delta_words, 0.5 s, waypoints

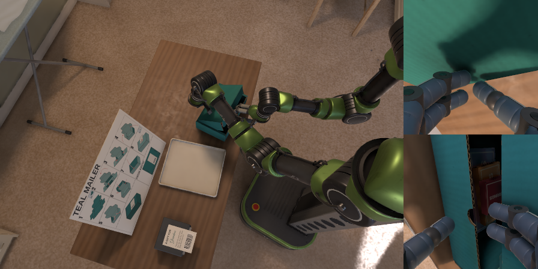R 158 1113 539, -57 76 31, -67 -65 37, 33, tips 0 -25 146, 12 27 147, -12 24 147. L 15 1092 605, 33 87 36, -79 46 -39, 3, tips 0 11 146, 12 -9 146, -12 -9 147. Base. Camera 1197, -1 93 37, 100 1 0

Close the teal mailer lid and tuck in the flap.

R right 2 down 4 near 2 tipnear 1 tipright 3 open 3t500500500i500507501m500499500 L right 9 down 8 near 4 tipaway 0 open 4t500500500i500492504m500500500 B500500500
